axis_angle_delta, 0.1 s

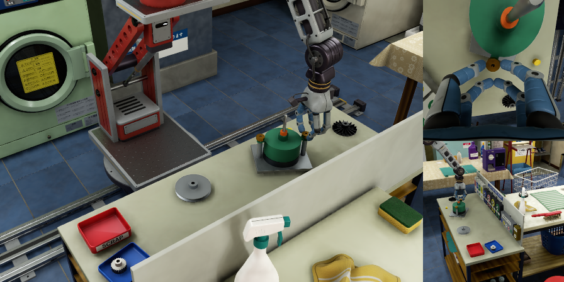R 817 112 97, 0 0 -100, -98 21 0, 24, tips 19 -20 146, 18 20 147, -18 7 143, -18 -7 143. Base. Camera 1536 -772 911, -64 46 -61, 58 81 0

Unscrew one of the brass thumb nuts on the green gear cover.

position: 0.8 -0.4 0.0; rotation: 0.00 0.00 -1.00 29.5; gripper: 3.1; thumb: -0.1 -0.4 0.0; index: 0.0 0.5 0.0; middle: 0.0 0.8 0.1; ring: 0.0 -0.8 0.1
base: 0.0 0.0 0.0
